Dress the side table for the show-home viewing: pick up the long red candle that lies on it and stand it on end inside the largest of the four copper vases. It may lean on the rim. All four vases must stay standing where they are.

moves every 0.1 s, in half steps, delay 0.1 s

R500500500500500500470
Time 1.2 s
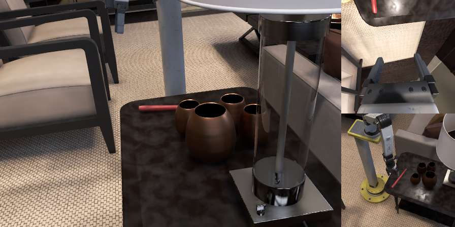C529 R458565487484596475526479406068

R516508501504498501500
R544520505508496500500
R566538508514498503500
R577552512517502508500
R579564515517506514500
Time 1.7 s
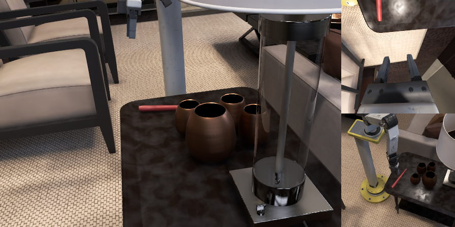C529 R470572488482597484527489404038

R576570516519508518500
R570574517516508522500
R564576518511508525500
R557578518505510526500
R554578516501514523500
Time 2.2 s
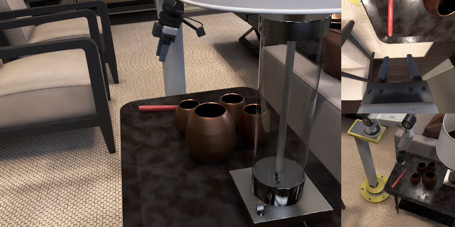C529 R488592493462592497520505402038

R550580515499518522500
R548584514495522522500
R546584516494526519500
R540582515491526512500
R532578511492522509500
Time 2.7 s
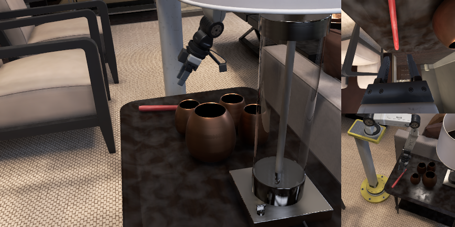C529 R500614497446584502499503400038

R525566509495512505500
R517550506498500502500
R510526502
R502508500
hold
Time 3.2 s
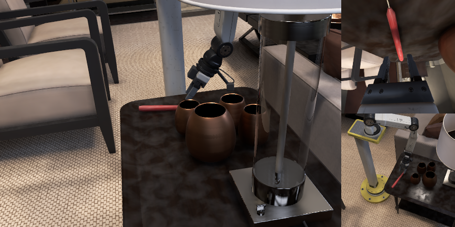C529 R504625498444583502496500400038

hold
R498518500
R494534499
R494540499
R497536497
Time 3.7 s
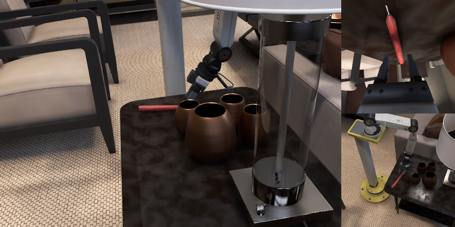C529 R503631498444583503496500400038

R498528500
R500520500
R500512500
hold
hold
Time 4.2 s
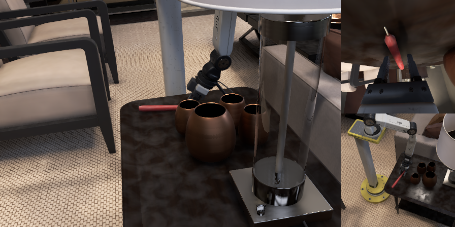C529 R503635498444583502496500400038

hold
R500500500500500500462
hold
hold
hold
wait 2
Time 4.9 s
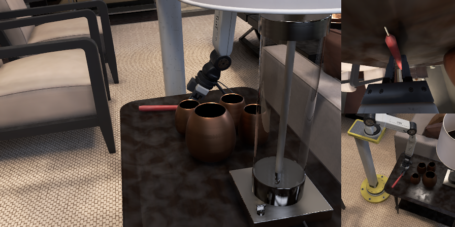C529 R503635498444583502496500400014

R500488500
R500470500502500500500
R500450498502500502500
R501434494497502503500
R503418488487502503500
R502404482475504501500
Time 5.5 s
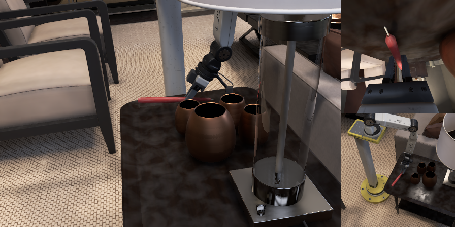C529 R503624497443582502495499400014

R503398476466508497500
R505396468461514492500
R506402462458518485500
R507410457458522479500
R510418455460524475500
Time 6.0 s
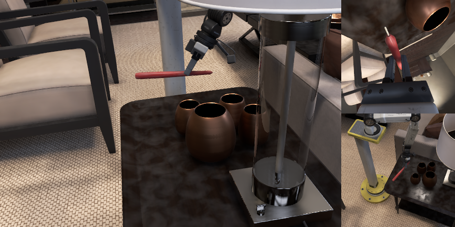C529 R504600490448583482485471406014

R510424453463524472500
R510432453464524470500
R511438449464526468500
R511442447466526466500
R512444445469524465500
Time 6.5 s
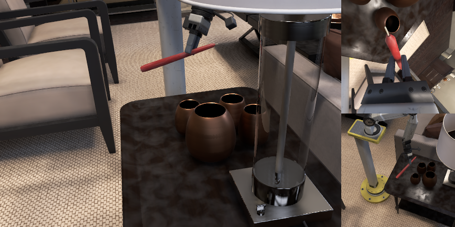C529 R507579476466586461452449429014

R512450443471524463500
R513454441471524463500
R513456441473524462500
R513458437474522460500
R514462435476520460500
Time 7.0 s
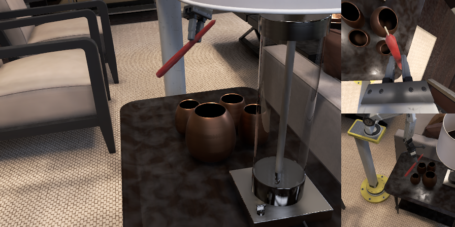C529 R510566461485582445422456456014

R514468434476520458500
R515472430479520457500
R516474428481518455500
R515478430485514458500
R514484434486510462500
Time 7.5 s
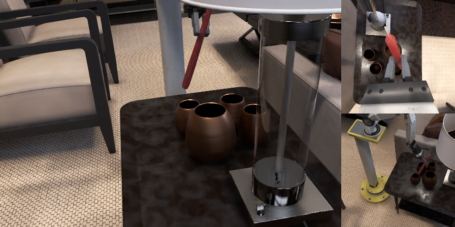C529 R514558444502573431405480476014

R513490439487508473500
R510494445489504483500
R506496460492502490500
hold
hold
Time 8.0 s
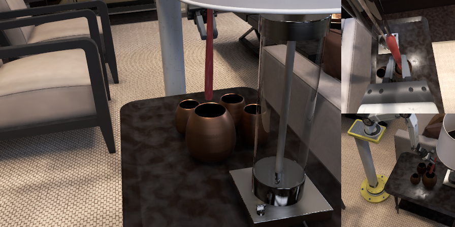C529 R517556429514563424402500483014

hold
R500518502
R501540506
R500560508
R500570508500500502500
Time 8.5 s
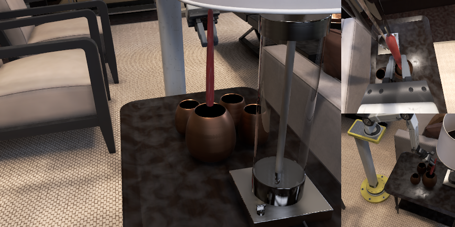C529 R517561430514563423401500483014

R501580506
R502582502504498501500
R502580492510498502500
R501576486514500503500
R501564486514500503500
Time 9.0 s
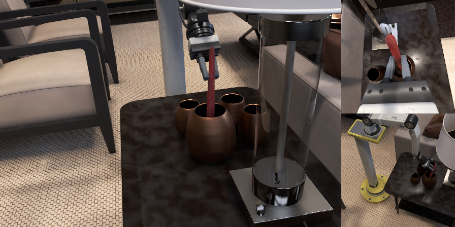C529 R517584429513567427402499482014

R503552488512500503500
R502540492508500502500
R501530496
R500522498502500500500
R500518500
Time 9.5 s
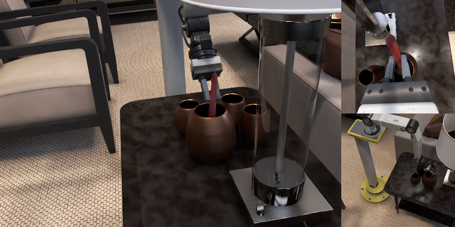C529 R518594427512571431402499482014

hold
R500502500
hold
hold
R500500500500500500531
hold
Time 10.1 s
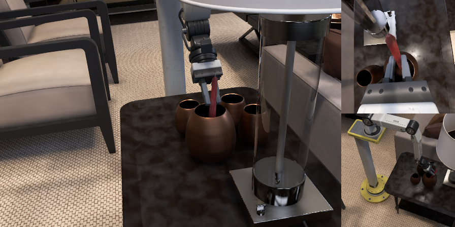C529 R518596427512572431402499482016

hold
hold
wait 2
R498490508
R495474523
R493454541
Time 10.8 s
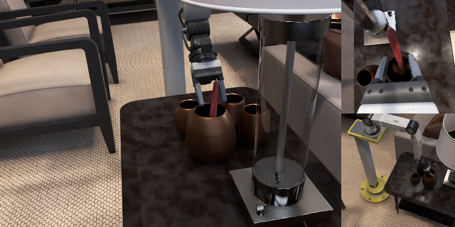C529 R518595428512572431402499482045

R490434555
R489422563
R488416565
R489420559
R492432547
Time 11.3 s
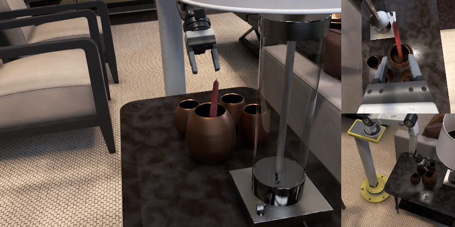C529 R515578442512572431402499482045

R493454531
R497480516
R499496504
hold
hold
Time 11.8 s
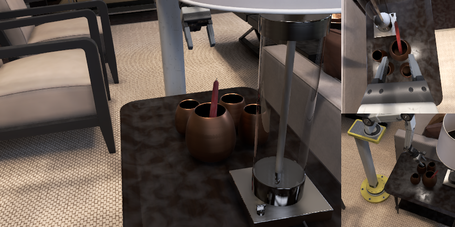C529 R514567449512572432402499482045

hold
hold
hold
hold
hold
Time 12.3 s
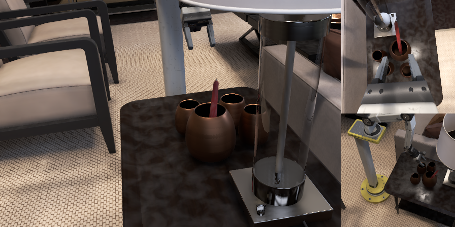C529 R514567449512572432402499482045

hold
hold
hold
hold
hold
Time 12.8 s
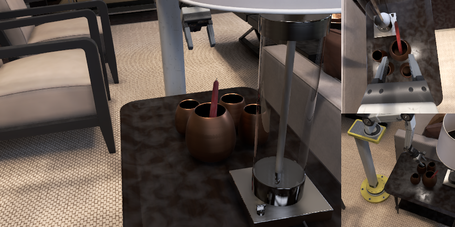C529 R514568449512572431402499482045

done
